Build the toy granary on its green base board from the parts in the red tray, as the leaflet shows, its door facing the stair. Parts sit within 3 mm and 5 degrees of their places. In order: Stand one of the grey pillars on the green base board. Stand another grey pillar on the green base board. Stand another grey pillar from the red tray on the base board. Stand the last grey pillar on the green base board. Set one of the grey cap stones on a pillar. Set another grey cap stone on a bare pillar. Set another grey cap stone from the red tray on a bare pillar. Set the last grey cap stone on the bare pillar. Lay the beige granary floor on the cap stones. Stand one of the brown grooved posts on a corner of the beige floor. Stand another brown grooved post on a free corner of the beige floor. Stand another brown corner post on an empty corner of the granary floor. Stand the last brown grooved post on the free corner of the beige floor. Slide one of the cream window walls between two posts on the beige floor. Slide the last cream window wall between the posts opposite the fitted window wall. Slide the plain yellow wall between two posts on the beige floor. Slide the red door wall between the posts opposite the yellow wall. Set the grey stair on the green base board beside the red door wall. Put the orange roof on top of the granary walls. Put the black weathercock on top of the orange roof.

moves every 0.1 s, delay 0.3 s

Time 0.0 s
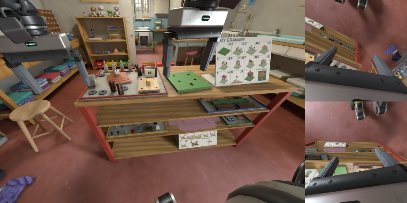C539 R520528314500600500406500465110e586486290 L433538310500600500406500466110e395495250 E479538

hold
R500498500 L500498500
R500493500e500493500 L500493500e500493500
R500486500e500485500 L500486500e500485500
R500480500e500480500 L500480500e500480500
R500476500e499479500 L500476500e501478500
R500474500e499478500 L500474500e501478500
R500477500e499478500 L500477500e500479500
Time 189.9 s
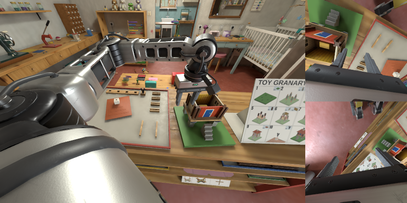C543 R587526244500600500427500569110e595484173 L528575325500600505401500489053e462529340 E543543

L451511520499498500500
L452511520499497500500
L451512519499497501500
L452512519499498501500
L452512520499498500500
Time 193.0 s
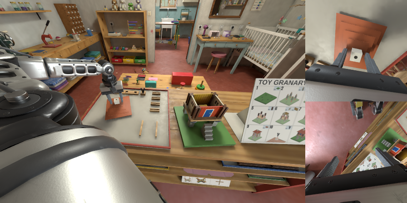C543 R587526244500600500427500569110e595484173 L442606359500600500403500475053e396529308 E543543

L500500500500500500460
L500500500500500500473
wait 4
L500493500500499500500
L501485499500498500500
L505475499500495500500
L509467498500491500500
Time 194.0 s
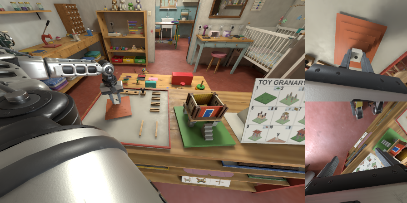C543 R587526244500600500427500569110e595484173 L443606359500600500403500475028e397529308 E543543

L519462497500488500500
L528460495500486500500
L537463493500485500500
L542469492500485500500
L546475491500485500500
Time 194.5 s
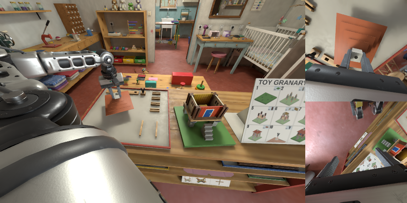C543 R587526244500600500427500569110e595484173 L445594358500600500406500465028e396528307 E543543

L548478491500485499500
L549482490500485499500
Re500499500 L549484490500485500500e534498527
L550486490500485500500
L551487490501485500500
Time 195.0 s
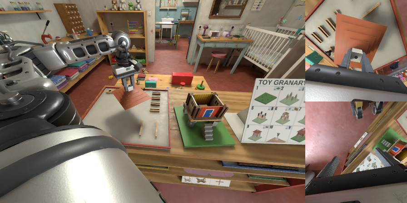C543 R587526244500600500427500569110e595484173 L470576353500600500421500439028e407530319 E543543

L551490490500485500500
L551490490500485499500
L551490490500485499500
L551489490500485500500e547491512
L551489490500485500500e549491509
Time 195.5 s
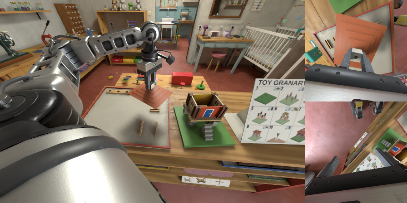C543 R587526244500600500427500569110e595484173 L497570348499600500441499419028e428529334 E543543

L551489490501485500500e548492505
L551490490500485499500
L550490490500485499500
L551489490500485500500
L550490490501485500500
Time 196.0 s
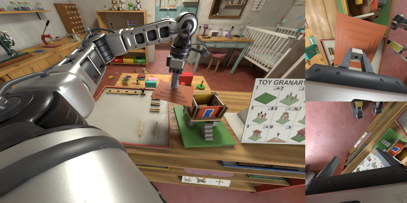C543 R587526244500600500427500569110e595484173 L524564342499600500466500406028e454525339 E543543

L547493491501487499500
L541497492500488499500
L530503494500491500500
L519508496500494500500
L509510499
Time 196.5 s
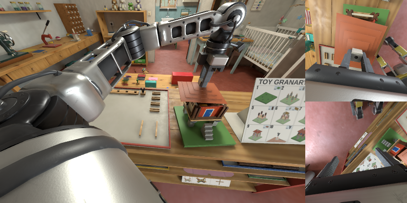C543 R587525244500600500427500569110e594484173 L551559337500600500493500400028e481521335 E543543

L503508500500499499500
hold
hold
hold
L499505500501500500500
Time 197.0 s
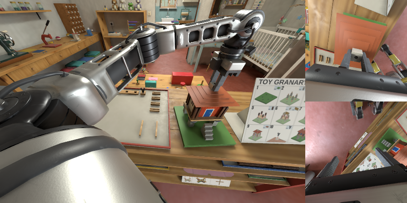C543 R587525244500600500427500569110e594484173 L561563335500600499503499400028e490522332 E543543

L498511500
L499511500
L500508500500500501500
L500505500
L500504500
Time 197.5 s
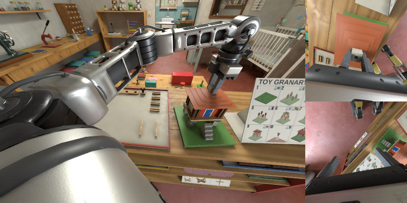C543 R587525244500600500427500569110e595484173 L561567335500600500504500400028e489523332 E543543

L500503500
L499502500
L499501500
hold
L500501500
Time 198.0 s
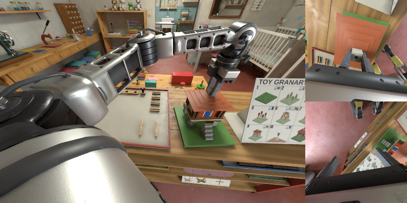C543 R587525244500600500427500569110e595484173 L561570335500600500504500400028e490525332 E543543

hold
L500499500500500500500
hold
hold
hold
L500500500500500500514
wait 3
L500493500
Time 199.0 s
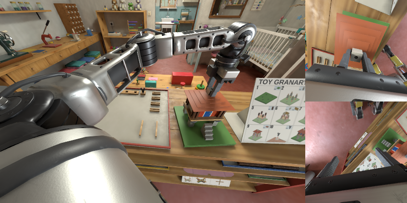C543 R587525244500600500427500569110e595484173 L561570335500600500504500400042e489525333 E543543

L498484501501500500500
L491477506
L481477513500501500500
L470490521
L463505527500502500486
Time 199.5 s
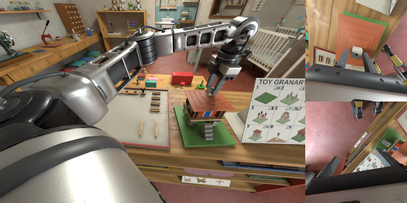C543 R587525244500600500427500569110e594484173 L560567335500600501504501400042e489523332 E543543

L461516529500502500500
L461519528500502500500
L461519527500502501500
L461519528500502501500
L462520528500502500500
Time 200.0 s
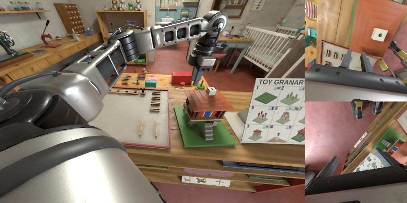C543 R587525244500600500427500569110e595484173 L543565348501600501501501400028e474523338 E543543

L462520527500502500500
L462519527500502500500
L461519528
L461520528500501500500
L461520527500502500500
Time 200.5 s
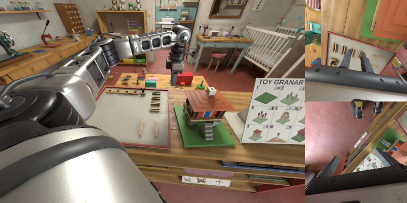C543 R587525244500600500427500569110e595484173 L522576363500600501497501400028e455529340 E543543

L462519528500502500500
L462519528500502500500
L462520528500502500500
L462519527
L465518525501502501500
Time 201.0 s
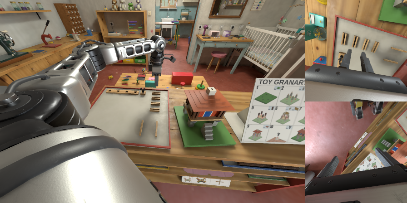C543 R587525244500600500427500569110e595484173 L503585377500600500494501400028e442533338 E543543

L469518522
L478516516500501500500
L486515510
L494511505
L498508501
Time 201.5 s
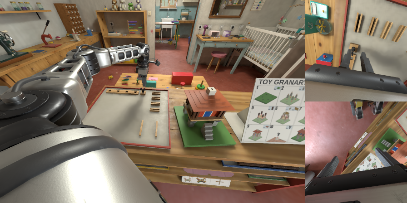C543 R587525244500600500427500569110e595484173 L484596391500600501491501400028e436536336 E543543

L500504500
hold
hold
L500506499500501500500
L500512499
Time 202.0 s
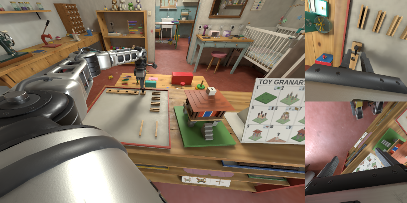C543 R587525244500600500427500569110e595484173 L480601394500600500490500400028e436538336 E543543

L500517499
L500518500e504503501
L500514500
L500509500
hold
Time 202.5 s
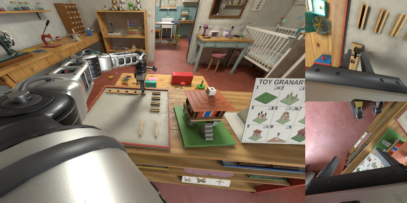C543 R587525244500600500427500569110e595484173 L480605394500600500490500401028e437539336 E543543

L500501500
L500500500500500500472
hold
hold
hold
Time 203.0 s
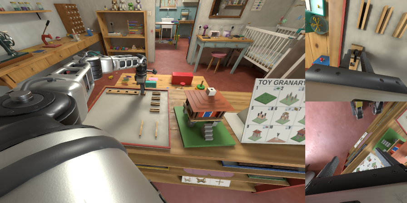C543 R587526244500600500427500569110e595484173 L480611393500600500489500401027e438540336 E543543

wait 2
L500492500
L501485499
L507477496
L515474490500499500500
L526471482500498500500
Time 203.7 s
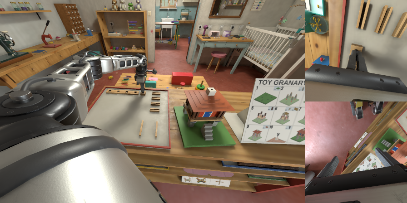C543 R587526244500600500427500569110e595484173 L479609393500600500489500401005e437540336 E543543

L534471475500498500500
L539471473500498500500
L540472472499498500500
L540472472499498500500
L539472472499498500500
